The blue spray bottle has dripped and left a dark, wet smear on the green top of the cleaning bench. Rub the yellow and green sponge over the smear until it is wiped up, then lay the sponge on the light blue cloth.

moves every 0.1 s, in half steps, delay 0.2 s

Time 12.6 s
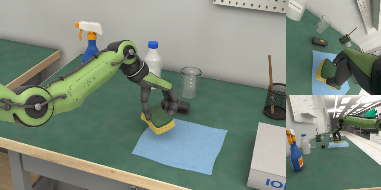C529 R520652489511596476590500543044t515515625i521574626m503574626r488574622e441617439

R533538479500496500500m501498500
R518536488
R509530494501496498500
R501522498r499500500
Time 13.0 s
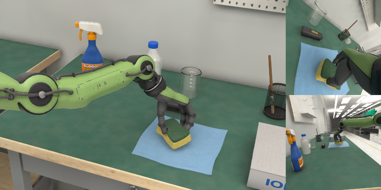C529 R531659483511596476590501543044t515515625i521574626m504574626r488574622e444609440

R500514500500498500500
hold
hold
hold
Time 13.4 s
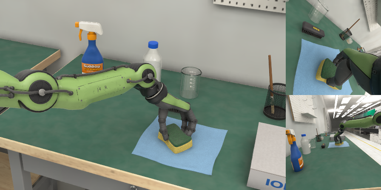C529 R532663482512597477589500545044t515515625i521574626m504575626r487575622e444608441

Rt500506499i500498499m500498499r501500500
Rt499498500i500506501m500506500r500507501
R499502502t499483500i500519501m500520501r500519501
Rt500475499i501528499m500528500r500522500
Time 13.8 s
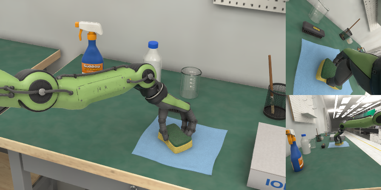C529 R531663482512596476589500545045t515515625i521575626m504575626r487576622e444607441

R500502500t500477497m500524499r501523498
Rt500487497i500512497m500513498
Rt500496499r500507499
hold
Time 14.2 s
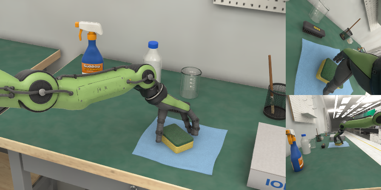C529 R531664482511596476589500545096t515489623i521603625m504604626r488603622e444608441

hold
hold
R500496500
R500478500
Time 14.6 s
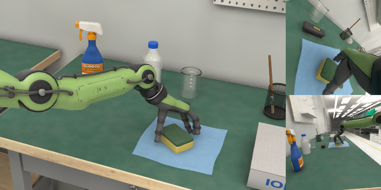C529 R531663482512596476589500545096t515488623i521602625m504607625r487607621e444608441

R500456500500504500500
R496432499500508500500
R487418494500512500500
R474420488500516500500
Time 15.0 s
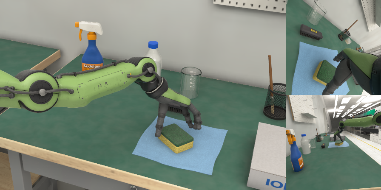C529 R531657482511596476590500543096t515488623i521602625m504607625r487607621e445607440

R464434481500518500500
R463454480500518500500
R468474483500514500500
R481488490499508502500
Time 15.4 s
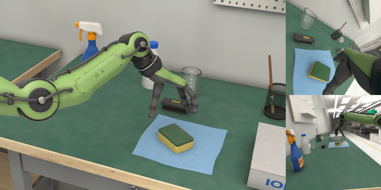C529 R526641479509596475595500532096t515488623i521602625m504607625r487607621e445610436

hold
hold
hold
hold
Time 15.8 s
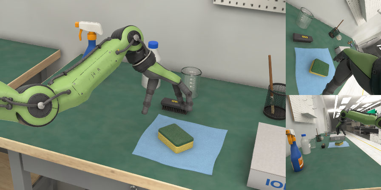C529 R522639478507596474596500527096t515488623i521602625m504607625r487607621e445613433

hold
hold
hold
hold
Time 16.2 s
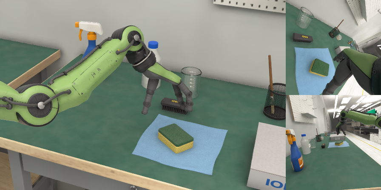C529 R522639478507596474596500527096t515488623i521602625m504607625r487607621e445613433

hold
hold
hold
hold
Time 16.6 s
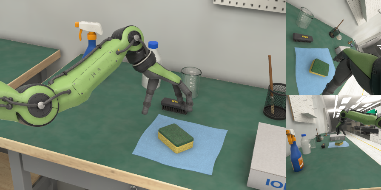C529 R522639478507596474596500527096t515488623i521602625m504607625r487607621e445613433

hold
hold
hold
hold
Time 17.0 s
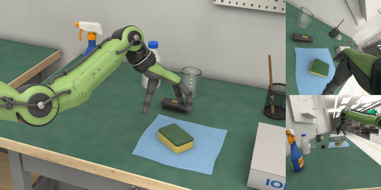C529 R522639478507596474596500527096t515488623i521602625m504607625r487607621e445613433

done
